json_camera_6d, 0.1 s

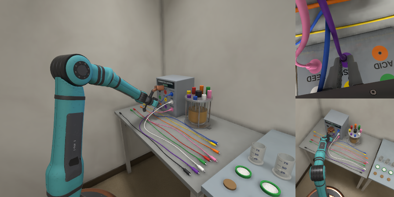R 115 69 1141, 74 35 57, -52 -23 82, 12. Base. Camera 1251, -7 -95 -31
{"arm": {"position": [0.115, 0.069, 1.141], "rotation": [-0.422, 0.906, -0.015, -0.521, -0.230, 0.822], "gripper": 0.012}, "base": [0.000, 0.000, 0.000]}

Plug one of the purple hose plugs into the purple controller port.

{"arm": {"position": [0.122, 0.068, 1.146], "rotation": [-0.428, 0.904, -0.014, -0.522, -0.234, 0.820], "gripper": 0.000}, "base": [0.000, 0.000, 0.000]}
